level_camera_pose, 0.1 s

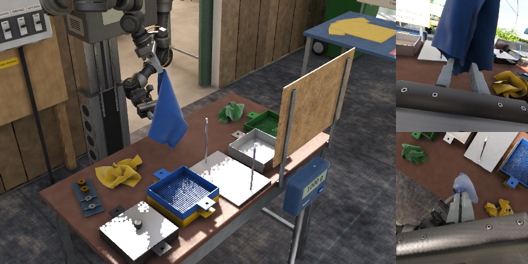R -141 673 1449, 42 91 1, 2 0 -100, 2. L -152 925 1498, 52 2 -85, -85 0 -52, 31. Base. Camera 1049, 0 55 83, 100 -1 0
R465668612542591501502500400002 L462731625552502415415500448031 B500500500

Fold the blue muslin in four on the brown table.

R465668612542591501502500400000 L464731623552502415415500448031
